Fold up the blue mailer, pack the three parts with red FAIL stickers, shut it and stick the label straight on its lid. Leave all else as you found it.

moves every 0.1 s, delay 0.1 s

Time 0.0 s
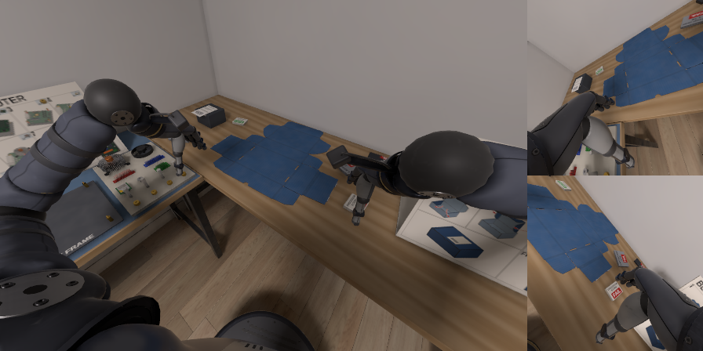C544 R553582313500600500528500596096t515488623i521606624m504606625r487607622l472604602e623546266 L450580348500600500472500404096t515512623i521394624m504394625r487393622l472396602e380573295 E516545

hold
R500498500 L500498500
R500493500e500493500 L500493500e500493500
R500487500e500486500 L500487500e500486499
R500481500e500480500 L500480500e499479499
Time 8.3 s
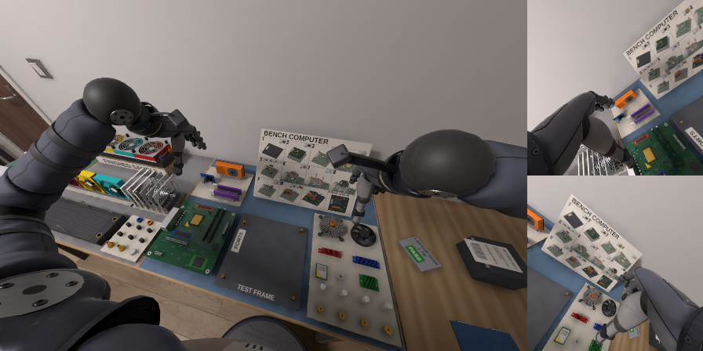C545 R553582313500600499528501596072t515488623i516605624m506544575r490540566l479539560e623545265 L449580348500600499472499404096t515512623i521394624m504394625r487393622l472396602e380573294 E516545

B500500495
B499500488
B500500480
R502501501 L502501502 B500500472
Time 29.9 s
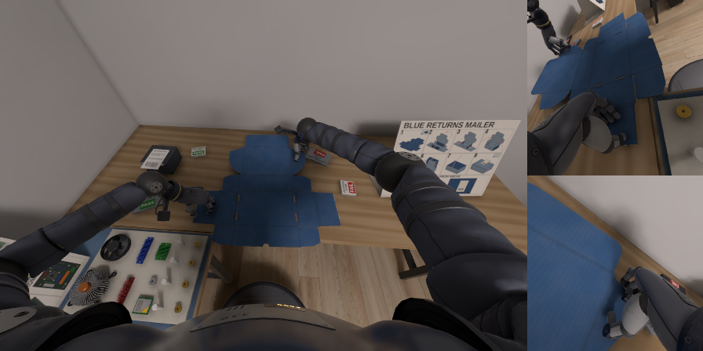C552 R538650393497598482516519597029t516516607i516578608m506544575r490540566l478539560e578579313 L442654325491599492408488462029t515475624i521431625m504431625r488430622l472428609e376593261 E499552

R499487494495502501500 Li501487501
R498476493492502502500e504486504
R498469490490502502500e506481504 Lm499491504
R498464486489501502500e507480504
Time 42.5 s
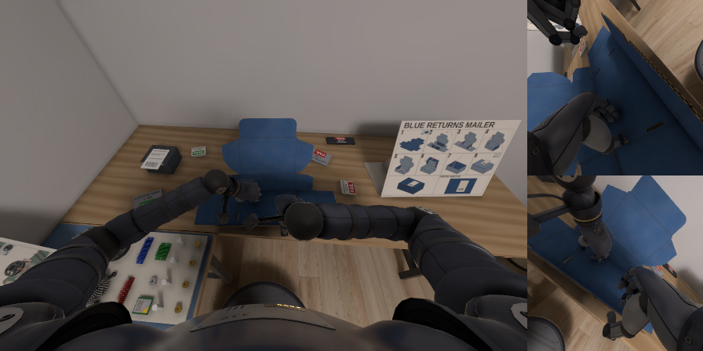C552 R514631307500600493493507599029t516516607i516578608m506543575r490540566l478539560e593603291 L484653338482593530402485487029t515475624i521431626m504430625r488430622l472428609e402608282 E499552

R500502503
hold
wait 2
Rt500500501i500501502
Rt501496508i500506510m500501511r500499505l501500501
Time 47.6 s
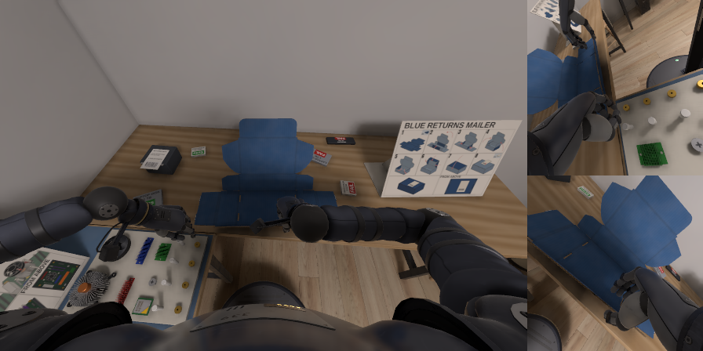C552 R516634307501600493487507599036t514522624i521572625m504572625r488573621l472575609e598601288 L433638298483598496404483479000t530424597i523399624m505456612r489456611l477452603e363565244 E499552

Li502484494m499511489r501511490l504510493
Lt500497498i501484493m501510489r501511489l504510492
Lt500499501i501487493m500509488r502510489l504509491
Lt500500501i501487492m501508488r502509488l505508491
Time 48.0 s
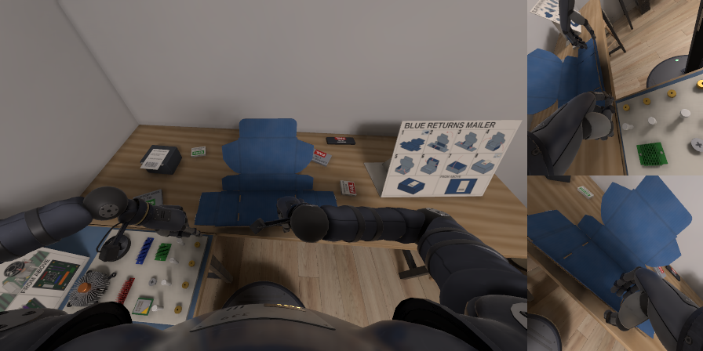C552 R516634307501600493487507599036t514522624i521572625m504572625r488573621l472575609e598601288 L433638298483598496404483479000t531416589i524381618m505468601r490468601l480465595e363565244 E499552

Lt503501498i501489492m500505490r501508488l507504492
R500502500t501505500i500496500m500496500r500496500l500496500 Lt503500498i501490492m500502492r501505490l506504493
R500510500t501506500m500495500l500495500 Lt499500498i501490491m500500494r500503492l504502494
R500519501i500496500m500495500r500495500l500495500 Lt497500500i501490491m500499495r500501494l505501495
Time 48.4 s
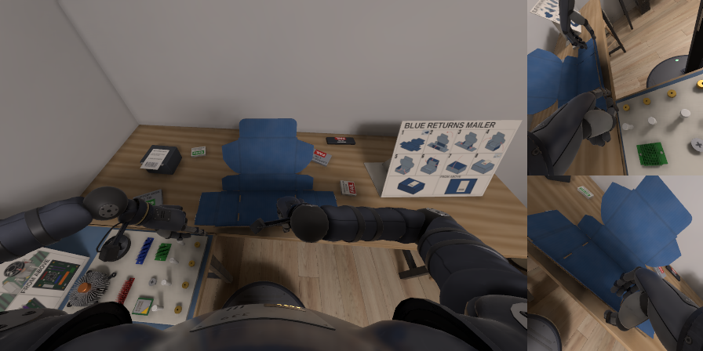C552 R516635307501600493487507599029t515525624i521569625m504569625r488570621l472572609e599602288 L433638298483598496404483479000t533417588i526366607m505474587r492477587l482472586e363565244 E499552

R500522502t500504500i500496500m500495500r500496500l500495500 Li501491490m500499495r500500494l504500495
R501521504t500504500i500496500m500495500r500496500l500495500 Lm500499495r499499495l504500495
R501518505t500504500i500495500m500495500r500496500l500495500 Lm500498495r499499495l503500495
R500516505t500504500i500495500m500495500r500496500l500495500 Lm500498496r499499495l503500495
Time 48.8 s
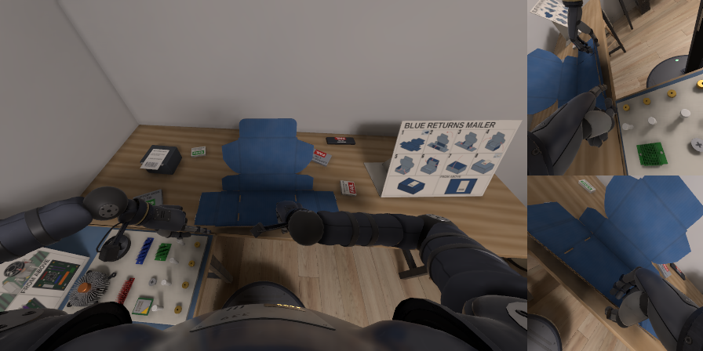C552 R516643308501600493487507599020t515529624i521565625m504564625r488565621l472566609e600604284 L433638298483598496404483479000t530416587i527358598m505472581r492477580l482473581e363565244 E499552

R500509503t500504500i500495500m500495500r500496500l500495500 Lm500498496r499499495l503500495
R500503501t500504500i500495500m500495500r500496500l500495500 Lm500498496r499498496l502500495
Rt500504500i500495500m500495500r500496500l500495500 Lm500498496r499498496l502500495
Rt500504500i500495500m500495500r500495500l500495500 Lm500498496r500498496l502499495
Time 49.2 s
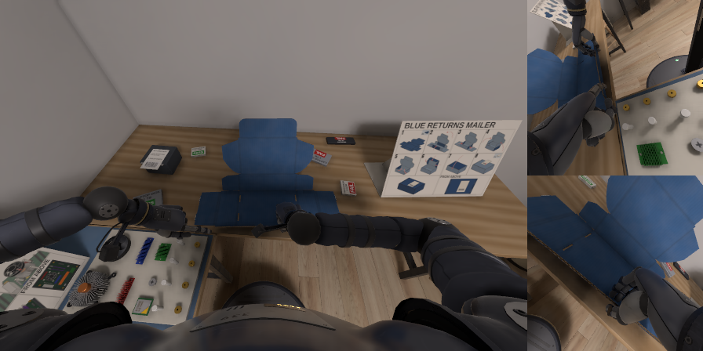C552 R516647309501600493487507599010t515534624i521559625m504558626r488561621l472560609e600605284 L433638298483598496404483479000t530416587i527357597m505470576r492475574l482473576e363565244 E499552

Ri500495500m500494500r500495500l501495500 Lm500497496r500498496l502499495
Rt500499500i501500500m500497500r500495500l501495500 Lm500497496r500497496l502499496
R500500500t501515495i500492497m500496498r500493500 Lm500497496r499497497l502499496
R500501500t503530486i499485493m501493495l500497500 Lm500497496r499497497l501499496
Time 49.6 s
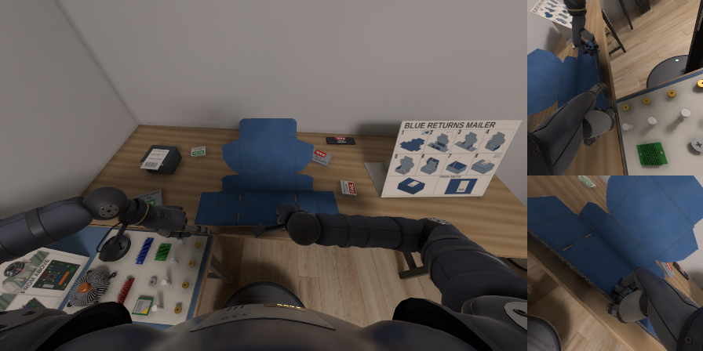C552 R516647309501600493487507599006t515534625i521557626m504554626r488555622l473554609e600605284 L433638298483598496404483479000t530416587i527357597m505466571r492472568l482472571e363565244 E499552

R500503501t505539479i498479490m501490494 L501504501m500497496r499497497l501499496
R500506502t504533482i498479490m501489494r501495497 L502509502m500497497r499497497l501499496
R500507504i498479490r501494497 L502511503m500497497r499497497l501498496
R500508506r500495498 L502511504m500497497r499497497l501498496
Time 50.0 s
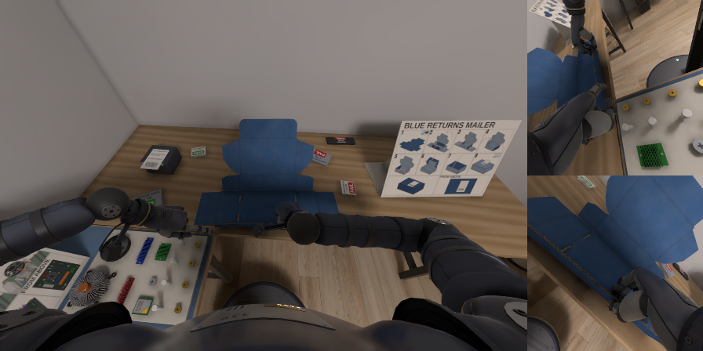C552 R516647311500600494487506599000t516540623i523554625m504553624r488550621l472552609e600605284 L434641299483598497404483479000t530416588i527357597m505462566r491468563l482470565e363568246 E499552

R500508507r500497499 L502511505m500498498r499497497l501498496
R500508508t504534481i498482491m500492496 L502511505r499497497l500498496
L501507504r499497497
Ll500498497
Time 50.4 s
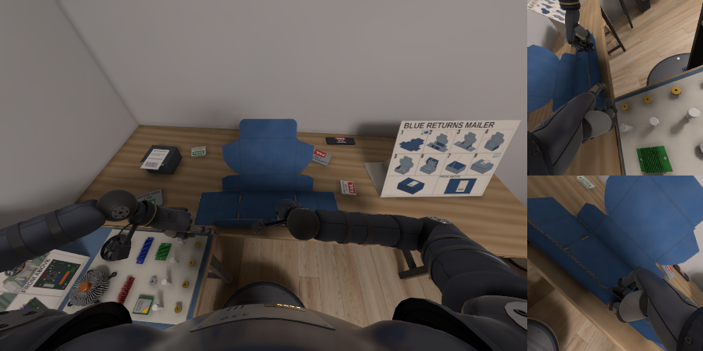C552 R516647313500600494487506599000t516541623i520553624m504552624r488550621l472552609e600604285 L434645300483598496404483479000t530416588i527357597m505460564r490464560l481468561e364572247 E499552

Ll500498497
R501508500r501495498 Lr500499500l500498497
Re501499501 Ll500497497
Ll500497497
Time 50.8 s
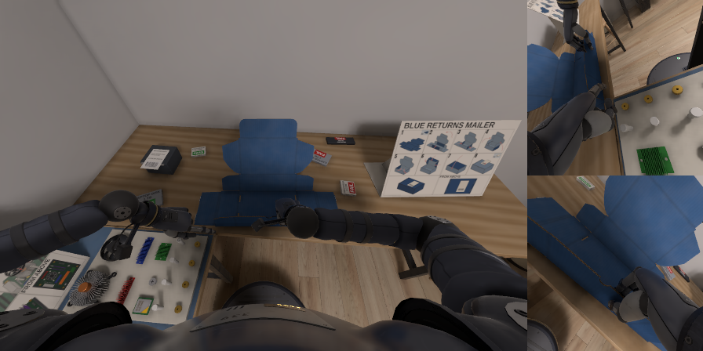C552 R516647314500600494487506599000t515541623i519553624m503552624r488550621l472552609e600603285 L434645300483598497404483479000t530416588i527357597m505460564r490462558l480465557e364572247 E499552

L500500502
L500499503l500498498
hold
Ll500499499
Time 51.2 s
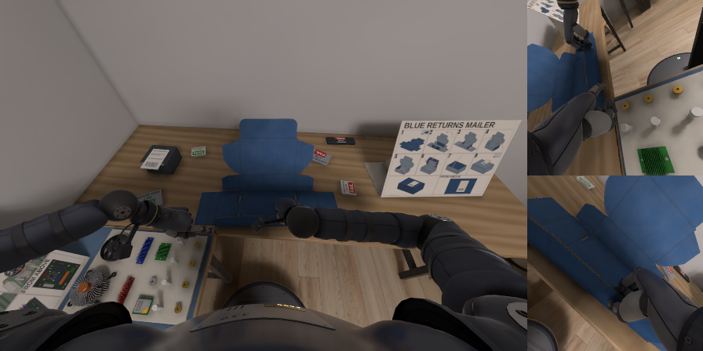C552 R516647314500600494487506599000t515541623i519553624m503552624r488550621l472552609e600603286 L434645300483598497404483479000t530416588i527357597m505460564r490462558l479463555e364572247 E499552

hold
hold
R501511500 L503504507500501500500
R501513500 L505507515
R501513499 L504507523
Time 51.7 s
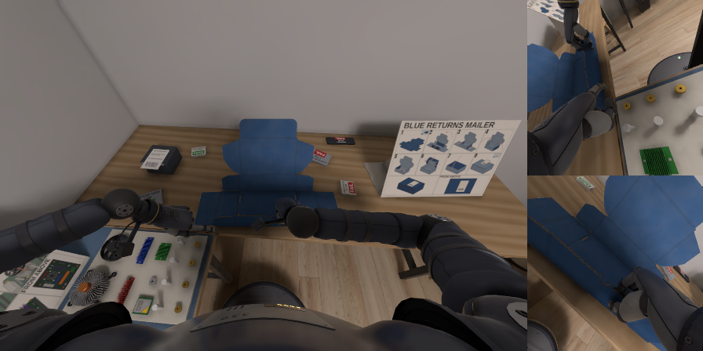C552 R516647314500600495487505599000t515541622i519553624m503552624r488550621l472552609e600603286 L436646303483599497404483480000t530416588i527357597m505460564r490462558l479462554e366576249 E499552

L501505529499501501500
L503501532499502502500
L507498532500503503500
L512496531500504504500i500499500
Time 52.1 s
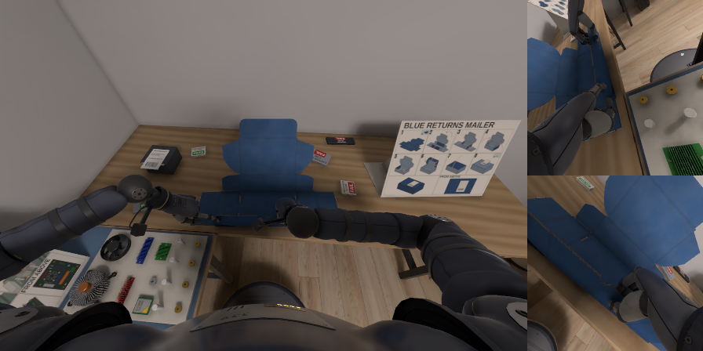C552 R516647314500600495487505599000t515542622i519554624m503552624r488550621l472552609e600603286 L437647315481598497404480482000t530416588i528358597m505460564r490462558l479462554e371585258 E499552

L517495529499505506500i498501502
L522494525499506507500i495500501
L526493522499506508500i492496496
L530493516499506509500i490491489
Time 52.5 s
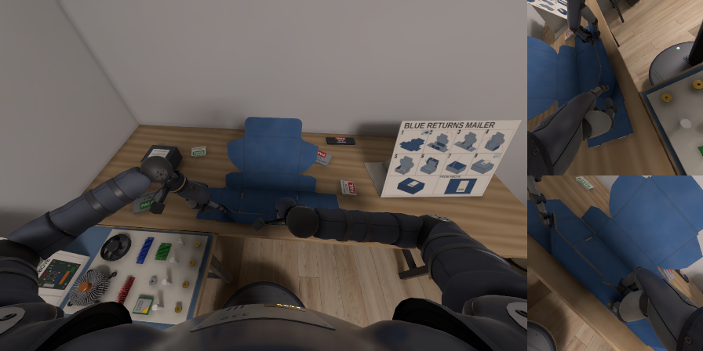C552 R516647314500600495487505599000t515542622i519555625m503552624r488549621l472552609e600603286 L445644326471596497405471492000t530416588i526361602m505460564r490462558l479462554e381592272 E499552

L533493511500506510500i492491488
L533493502500505509500i497496493
L532495494500504506500i504496494e521504522
L527498485500502504500i513496494
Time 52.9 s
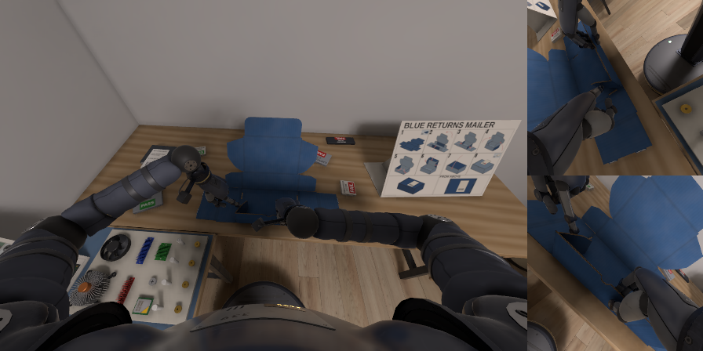C552 R516647314500600495487505599000t515542622i519554625m503552624r488549621l472552609e600603286 L458641327459591500409459499000t530416588i519356596m505460564r490462558l479462554e392595284 E499552

L521499481500501502500i513496494
L513500487i513497494
L503499497i512497494
L489492508499496498500i511497494
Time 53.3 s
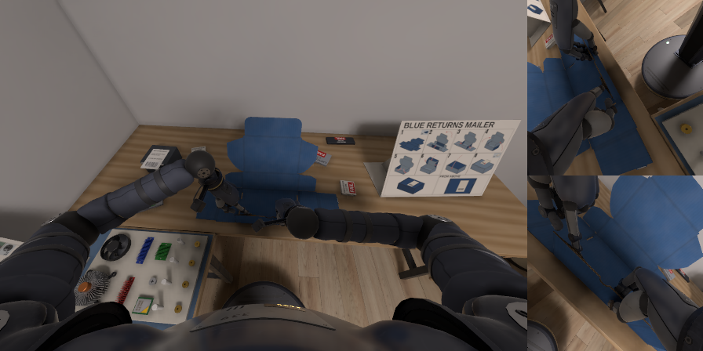C552 R516647314500600495487505599000t516541623i519554624m504551623r488548620l472552609e600603286 L463640322457590501410457499000t530416588i530355596m505460564r490462558l479462554e395597286 E499552

L476482516499492498500i507496494
L470473514499490498500i498496494
L472470506500490499500i488498497
L483479502500493500500i490501502
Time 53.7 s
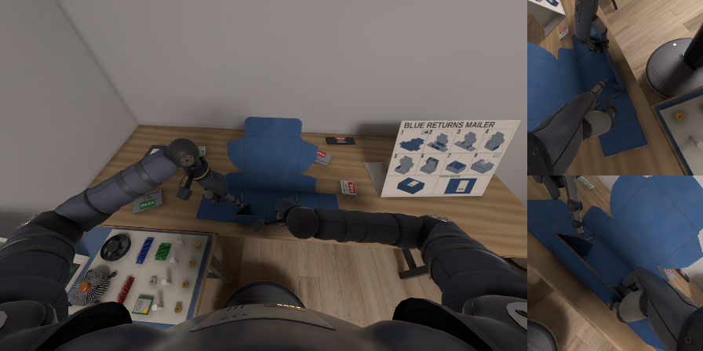C552 R516647314500600494487506599000t516541623i519553624m504551623r488548620l472552609e600603286 L453630325460591495410460487000t530416588i532351589m505460564r490462558l479462554e387591283 E499552

Li495503504
hold
hold
hold
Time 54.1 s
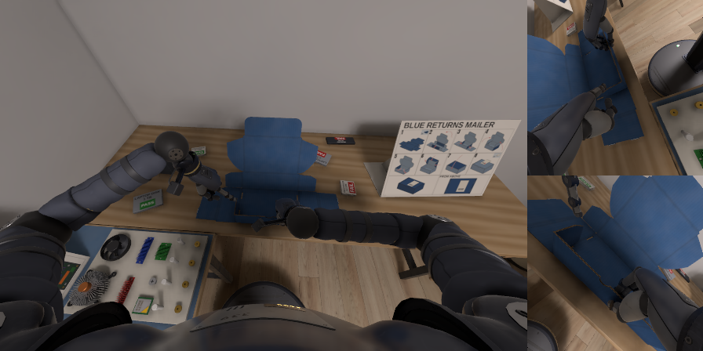C552 R516647314500600494487506599000t516541623i519553624m504551623r488548620l472552609e600603286 L451628325460591493410459484000t530416588i527356597m505460564r490462558l479462554e386590283 E499552

hold
L500502502
hold
hold
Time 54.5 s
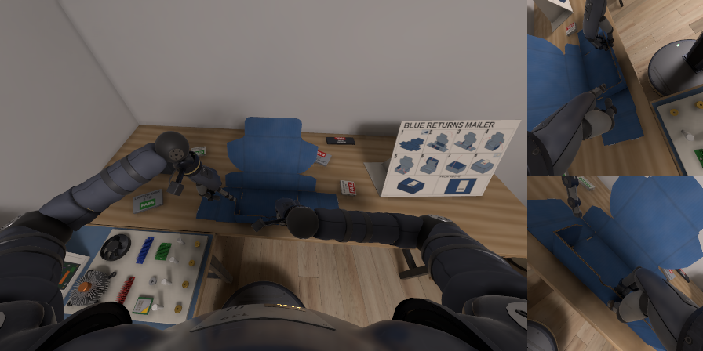C552 R516647314500600494487506599000t516541623i519553624m504551623r488548620l472552609e600603286 L451628325460591494410459485000t530416588i527356597m505460564r490462558l479462554e386590283 E499552

hold
L492504513500500498500
L483507525500500497500
L475510535500500496500
L471512541501501495500
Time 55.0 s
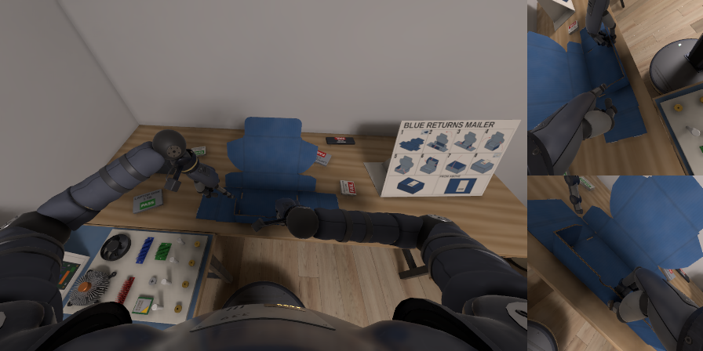C552 R516647314500600495487505599000t516541623i519553624m504551623r488548620l472552609e600603286 L445630334463593494408463485000t530416588i527356597m505460564r490462558l479462554e385589282 E499552

L469514545501501494500
L469513545501501494500
L469513545501501495500
L469513545501501495500
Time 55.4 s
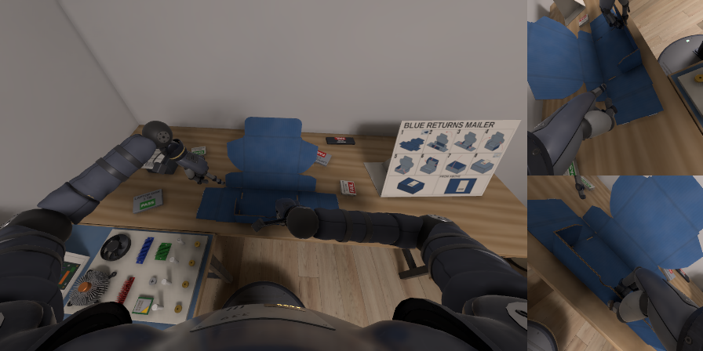C552 R516647314500600495487505599000t516541623i519553624m504551623r488548620l472552609e600603286 L434635350470595495406470485000t530416588i527356597m505460564r490462558l479462554e388589286 E499552

L469514545501501495500
L472515543501501494500
L493521531502501491500
L516528518503502488500
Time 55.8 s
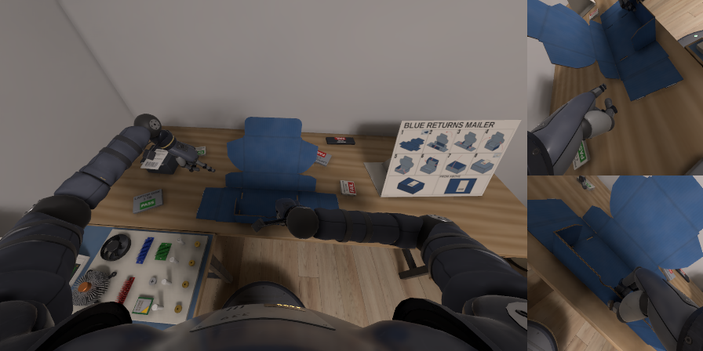C552 R516647314500600495487505599000t516541623i519553624m504551623r488548620l472552609e600603286 L423641368480598496403479486000t530417588i527356597m505460564r490462558l479462554e396588294 E499552

L533532505503502487500
L539530498502502488500
L534525492501501492500
L524517488501501496500
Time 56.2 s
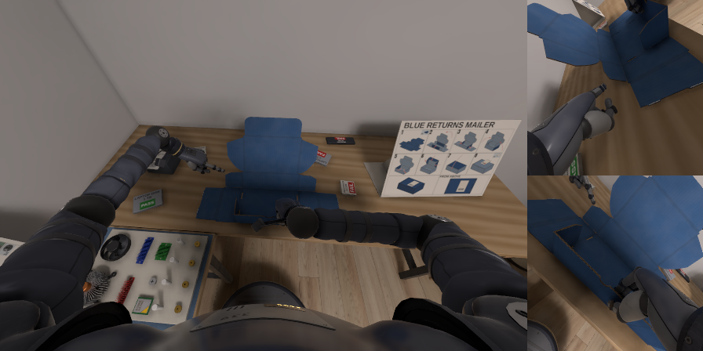C552 R516647314500600494487505599000t516541623i519553624m504551623r488548620l472552609e600603286 L437653369497600500401497489000t530417588i527356597m505460564r490462558l479462554e403597293 E499552

L511503482500500498500
L501491477500499499500e476501478
L499487474500497500500i501495494
L503487473499495501500i502496494
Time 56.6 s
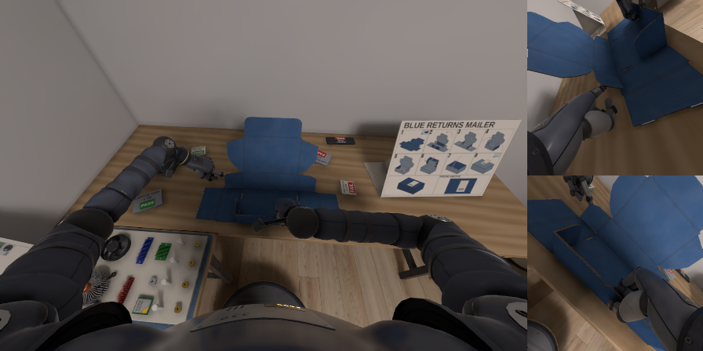C552 R516647314500600494487506599000t516541623i519553624m504551623r488548620l472552609e600603286 L441652359499600501401499487000t530417588i526356596m505460564r490462558l479462554e395599285 E499552

L509487474498493504500i503496494
L512486477498490507500i503496494
L515486479497487508500i504496494
L518486482496486509500i503496494
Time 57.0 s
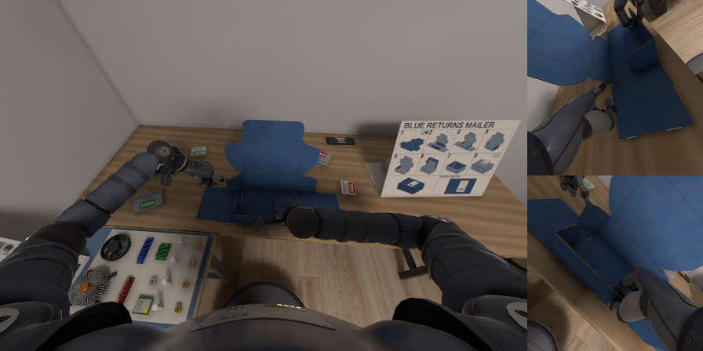C552 R516647314500600494487506599000t516541623i519553624m504551623r488548620l472552609e600603286 L445646348490599497404490472000t530417588i528353593m505460564r490462558l479462554e388597278 E499552

L520487485496485509500i502496493
L520488488496484508500i500496493
L521490491495484508500i499496493
L522491494494484508500i498496493
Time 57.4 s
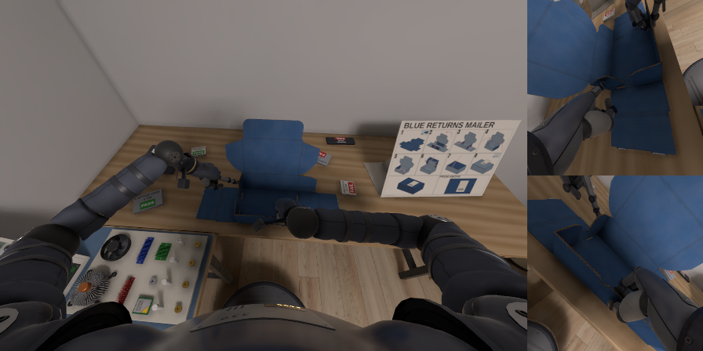C552 R516647314500600494487506599000t516541623i519553624m504551623r488548620l472552609e600603286 L452641342480597490414478455000t530417588i528352591m505460564r490462558l479462554e389597280 E499552

L524492496494484508500i498496493
L525494498494484508500i499496493
L527496500494483507500i502496493
L524498502494485506500i504497494
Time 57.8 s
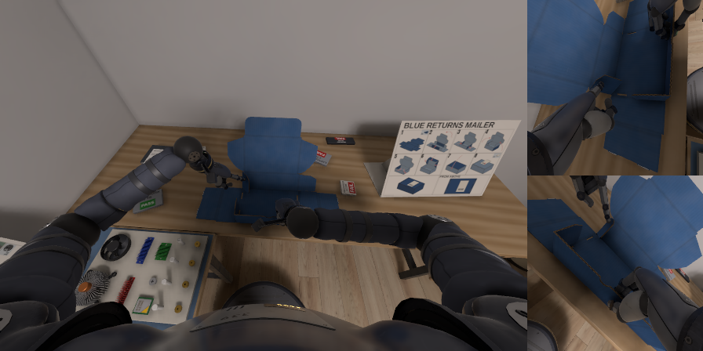C552 R516647314500600495487505599000t516541623i519553624m504551623r488548620l472552609e600603286 L462638339473593476430464438000t530417588i525351589m505460564r490462558l479462554e399598289 E499552

L507498502497495503500i506498496
L487497502500506500500i506500499
L474496504502513497500i504501501
L469496508503516495500i501501502
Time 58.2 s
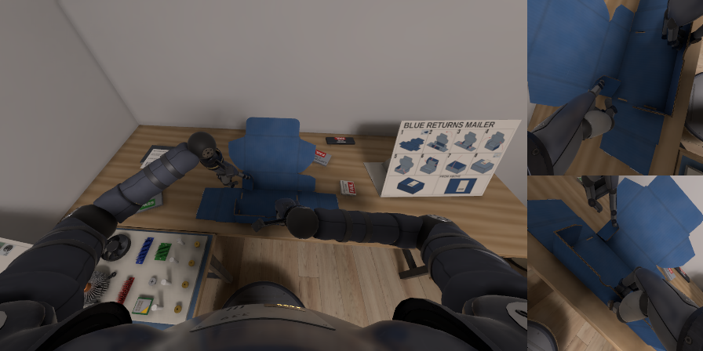C552 R515647314500600494487505599000t516541623i519553624m504551623r488548620l472552609e600603286 L462636339471592473433460437000t530417588i531351589m505460564r490462558l479462554e398597289 E499552

L471496515504518494500i496501501
L476497520504517494500i496502502
L481497521503514495500i496504505
L485499517502511496500i498504505
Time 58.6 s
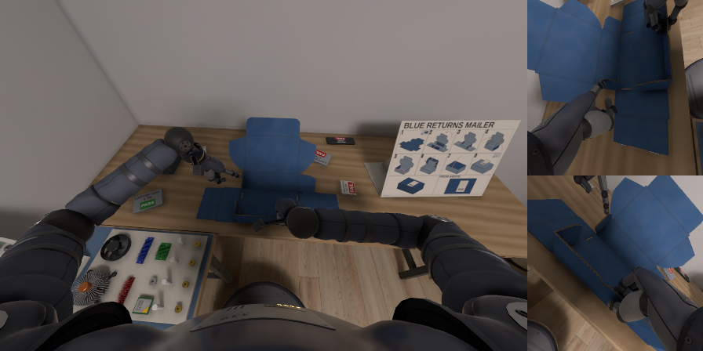C552 R516647314500600495487505599000t516541623i519553624m504551623r488548620l472552609e600603286 L450634347474595486416470456000t530417588i528354593m505460564r490462558l479462554e392593286 E499552

L492500510502507498500
L498501505501502499500
L500501502
hold
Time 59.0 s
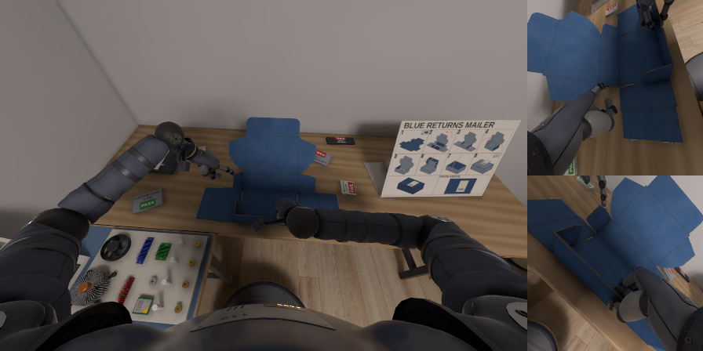C552 R516647314500600495487505599000t516541623i519553624m504551623r488548620l472552609e600603286 L448634349475596489412473460000t530417588i526357597m505460564r490462558l479462554e391593286 E499552

hold
hold
R502513500 L500500501
Re500499496 L500496501e500494501
Re500495494 L500491502e500488501
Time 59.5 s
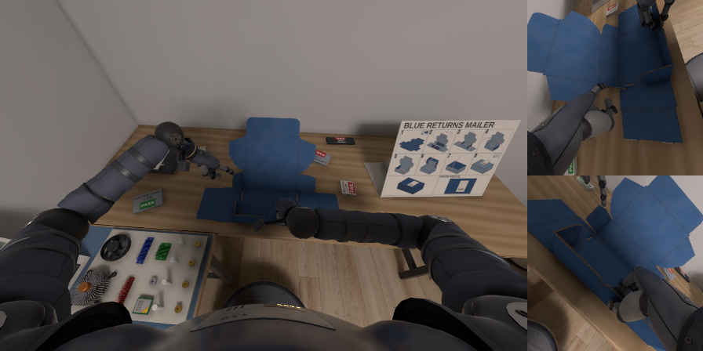C552 R516648314500600494487505599000t516541623i519553624m504551623r488548620l472552609e600603286 L448634349475596489412473460000t530417588i526357597m505460564r490462558l479462554e391593286 E499552

Re500492492 L500487502e500485501
Re500491492 L500486502e500484500
Re499491493 L500486502e500485500
Re499493494 L500489502e500488500
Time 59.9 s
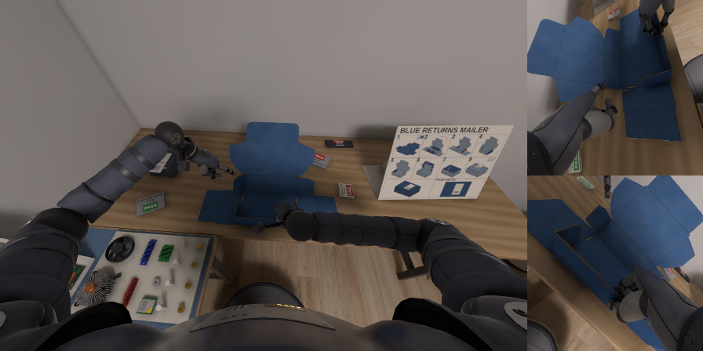C552 R516654314500600494487506599000t516541623i519553624m504551623r488548620l472552609e600605284 L448634349475596489413473460000t530417588i526357597m505460564r490462558l479462554e391592286 E499552

R501512499 L500494501e500493500
hold
L500501502
hold
L500501502
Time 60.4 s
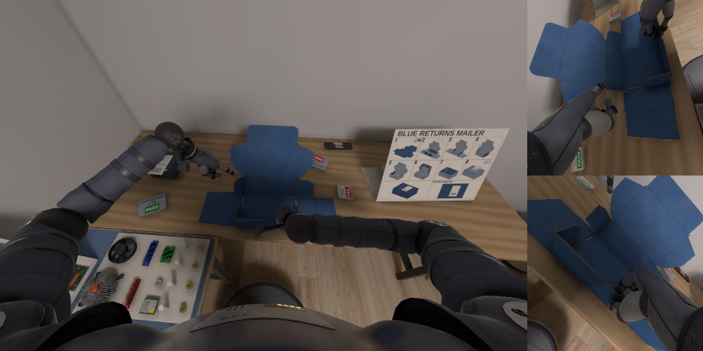C552 R516656314500600494487506599000t516541623i519553624m504551623r488548620l472552609e600605283 L448634349475596489413473460000t530417588i526357597m505460564r490462558l479462554e391593286 E499552

hold
R500501501500500500500
hold
R500502502
hold
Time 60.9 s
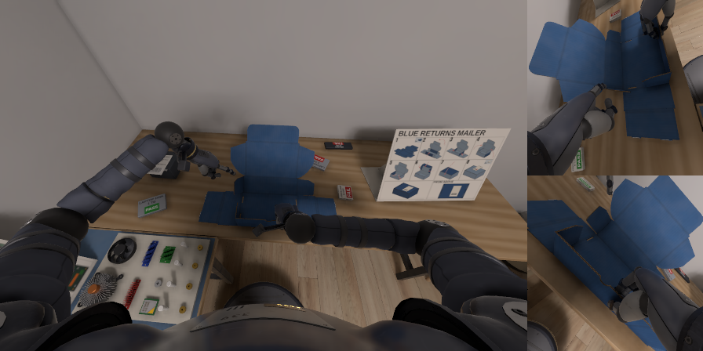C552 R516656314500600495487505599000t516541623i519554624m503551624r488548621l472552609e600605283 L448634349475596489412473460000t530417588i526357597m505460564r490462558l479462554e391592285 E499552

hold
R500500500500500500500
hold
hold
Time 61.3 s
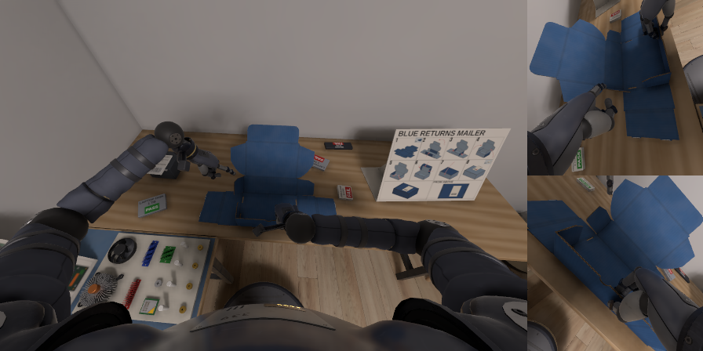C552 R516656314500600495487505599000t516541623i519554624m503552624r488548621l472552609e600605282 L448634349475596489412473460000t530417588i526357597m505460564r490462558l479462554e391592285 E499552

hold
hold
Rt502522489i501487494m501495497r500498499 L507499494500496499500t496523523i497523519m500502523r500503522l502504518
Rt500505498i500497499m500499499r500499500 L515498487501491499500t485562537i495557529m499476558r498480556l498488545
Rt500499500i500501500m500501500r500501500l500501500 L522497480503487498500m499466557r497463559l493461552
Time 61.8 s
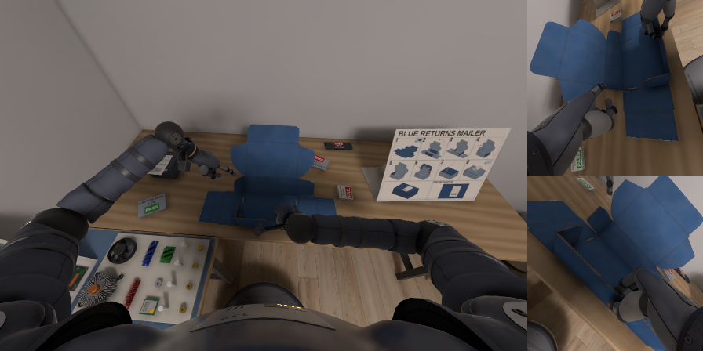C552 R516656314500600495487505599000t516541623i520554625m504552624r488548621l472552609e600605282 L450634347476596488414473456000t528426600i525368608m505464576r491466570l480466564e391593284 E499552

R500499499t500498500i499502500m500502500r500503500l500503500 L527496476503484498500i497536510m499465536l493458535
R501493498498503499500t500498500i499504500m500504500r500505500l500504500 L529496474503482497500i499517501
R503485496497504499500t500496500i499506500m500508500r500508500l500506500 L529497474503482497500t499508500i499512500
R508476496498502499500t499486501i501513501m500514501r500515501l500513500 L528498474503482497500t500506500i500512500
